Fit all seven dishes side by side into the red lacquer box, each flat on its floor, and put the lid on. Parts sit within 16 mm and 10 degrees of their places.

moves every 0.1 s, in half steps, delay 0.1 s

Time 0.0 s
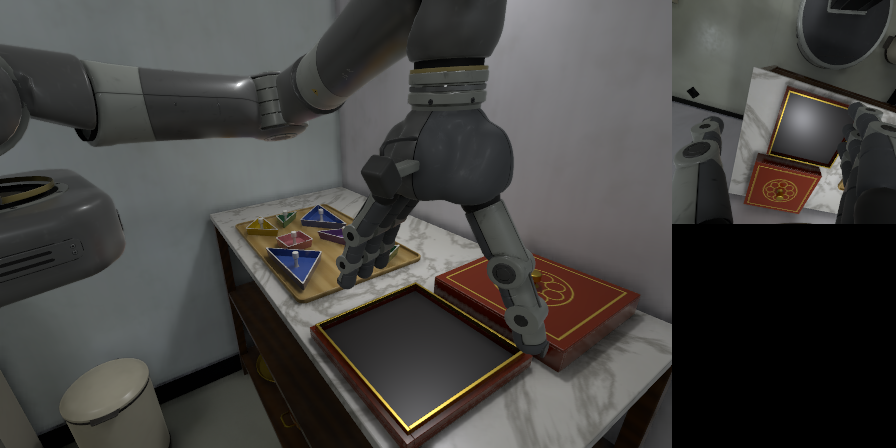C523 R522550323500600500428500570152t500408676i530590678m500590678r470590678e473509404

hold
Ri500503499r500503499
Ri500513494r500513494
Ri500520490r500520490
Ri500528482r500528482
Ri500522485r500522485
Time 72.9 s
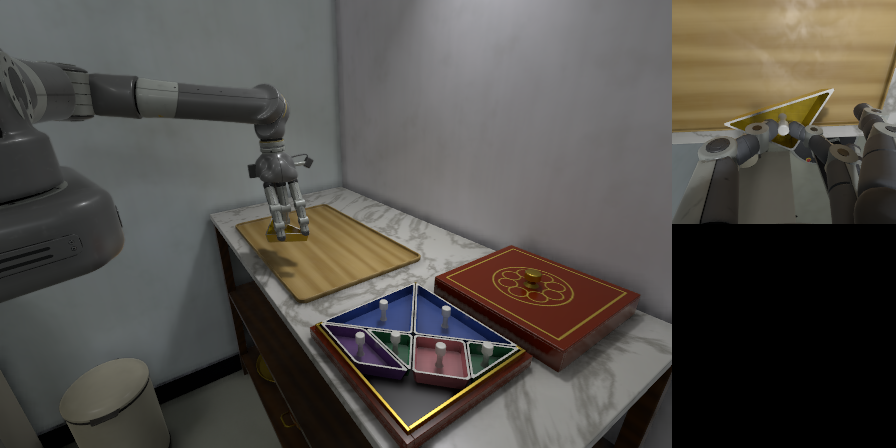C523 R460581454501600498545498411010t500481676i530595676m500515678r470598675e367498424

R553498407498488499500e532482513
R553498409498488499500e536486512
R551500408498488499500e540486513
R549500408498488499500
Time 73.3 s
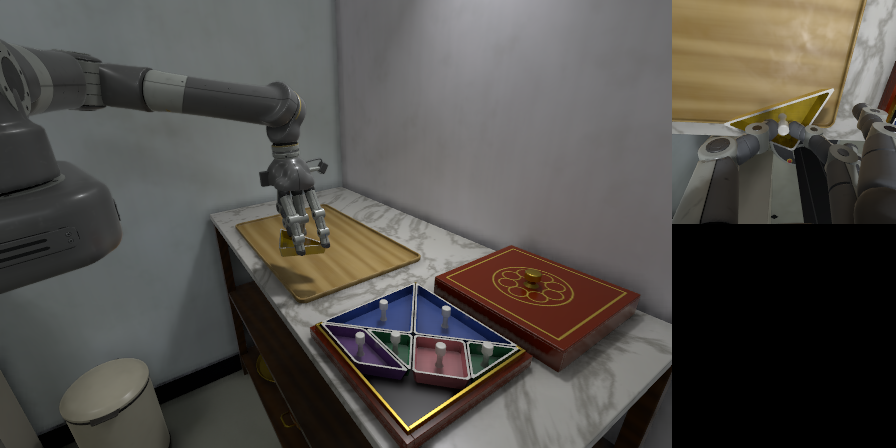C523 R472581433501600498554498416010t500481676i530595676m500515678r470595676e374493427

R550496410500490500500
R551500406498490499500
R551498408498488499500e570490511
R550498410500488500500
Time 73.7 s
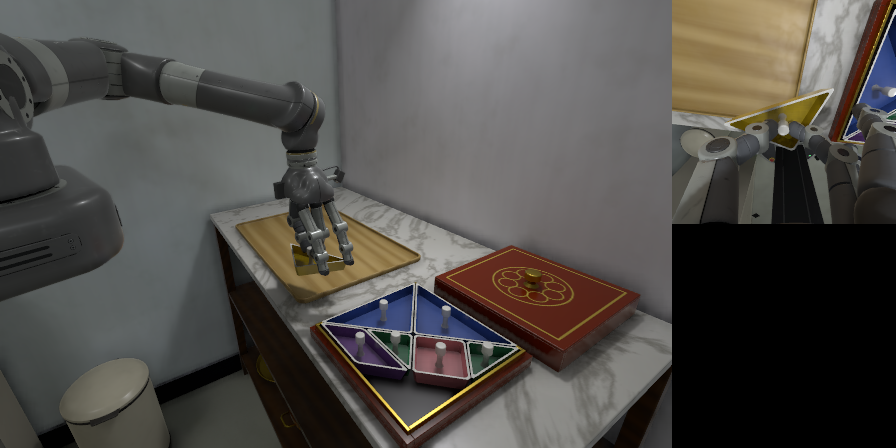C523 R483581412501600498561498421010t500481676i530595676m500515678r470595676e387488430

R551498408501488498500
R551498406498488499500
R551498408498488499500e585492499
R550500410498488499500e589496494
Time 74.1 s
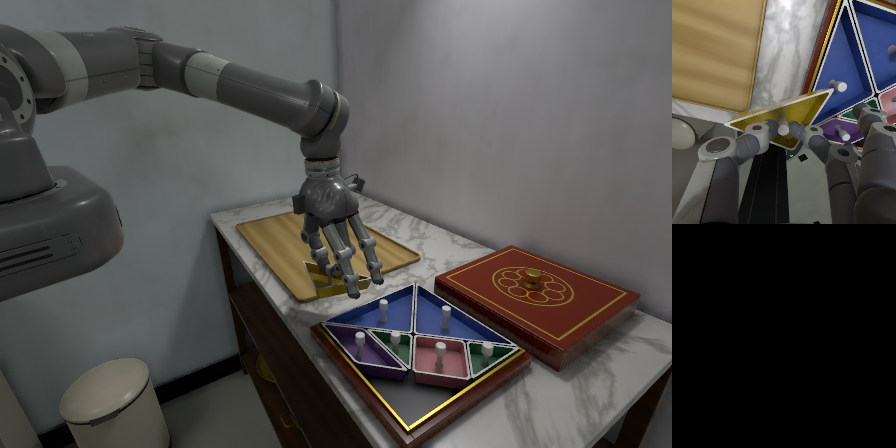C523 R494581392501600498569498427010t500481676i530595676m500515678r470595676e406484431

R549500408498488499500e595492487
R549498408500488500500e597490481
R551498408501490498500
R551498408499490498500
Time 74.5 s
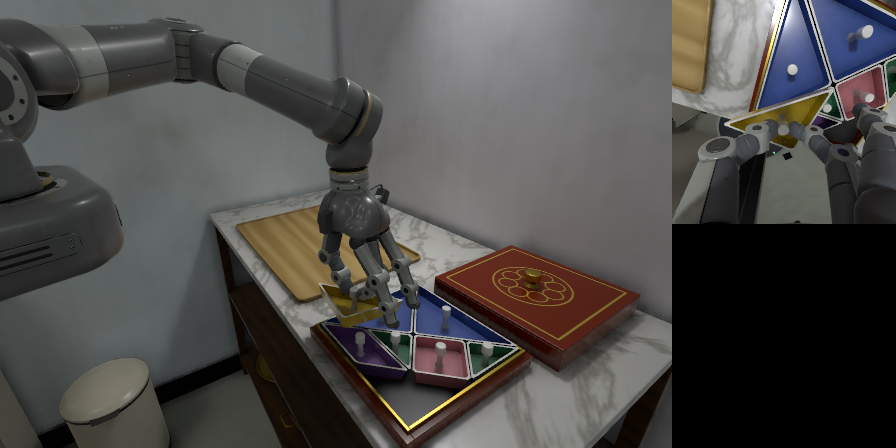C523 R505581371501600498575498434010t500481676i530595676m500515678r470595676e428482428

R550498410498488499500
R548500412498488499500e590500459
R542504425500490500500e577508461
R532508438500492500500
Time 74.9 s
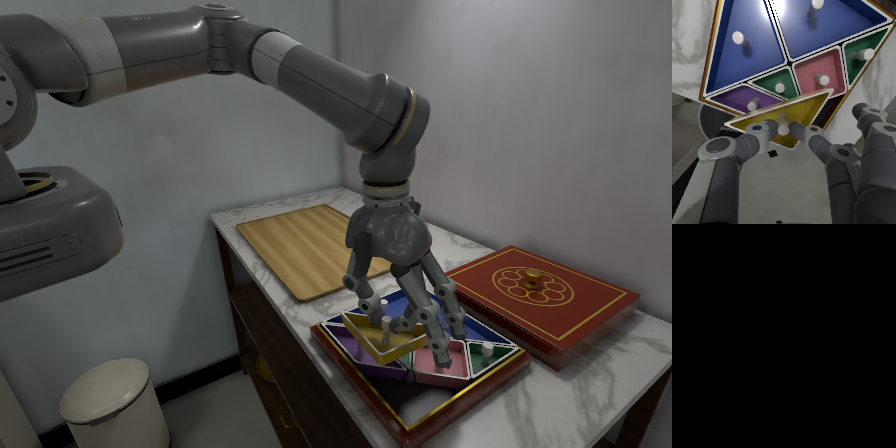C523 R516581351502600499581498441010t500481676i530595676m500515678r470595676e450480419

R522520458
R513530477499498498500
R505526489499498498500
R501516498
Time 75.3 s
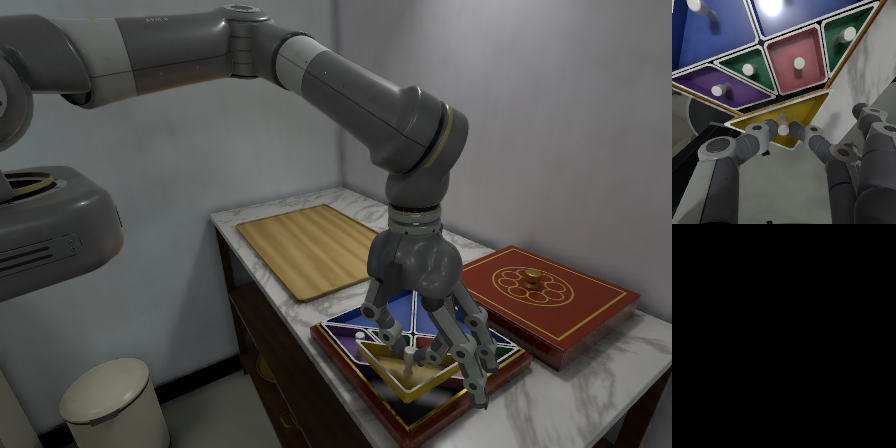C523 R522585341502600499583498445010t500481676i530595676m500515678r470595676e461483413

R500506500
hold
hold
hold
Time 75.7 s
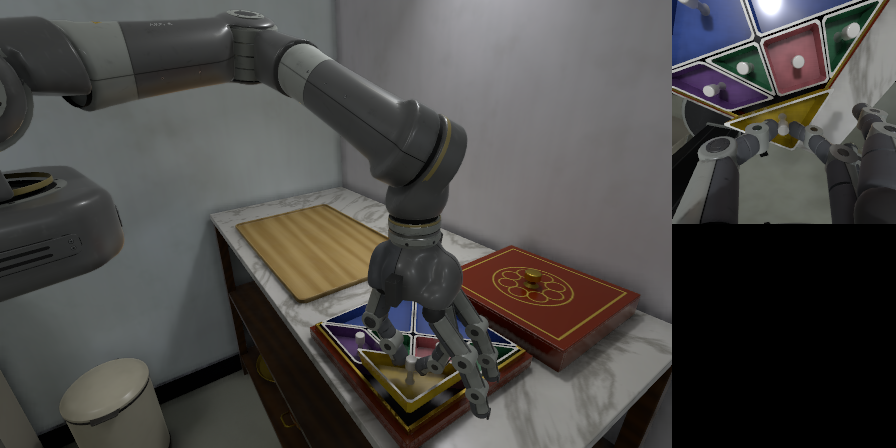C523 R522587340502600499584497445010t500481676i530595676m500515678r470595676e461485413

R500508500
R500516500499502498500
R500522500499504498500
R499526502
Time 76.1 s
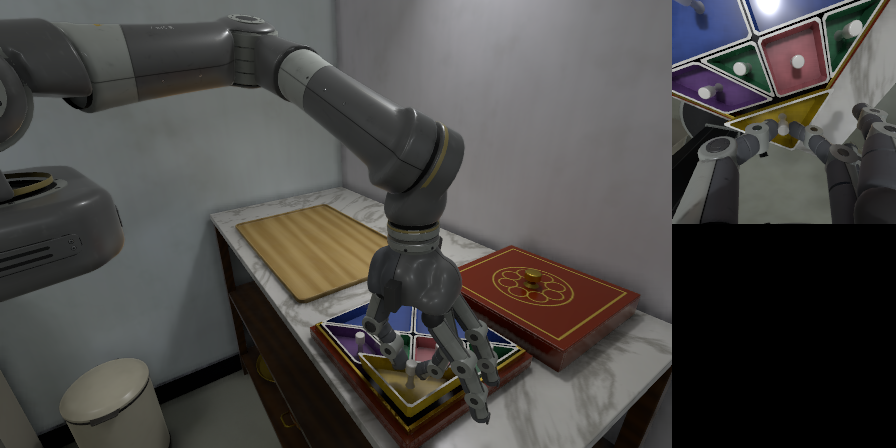C523 R522590340503600498583496444010t500481676i530595676m500515678r470595676e461486413

R500526500
R500522500t500507498m500490496
R498512499t500502499m500496499
R498504499t500499500m500501500e497510503
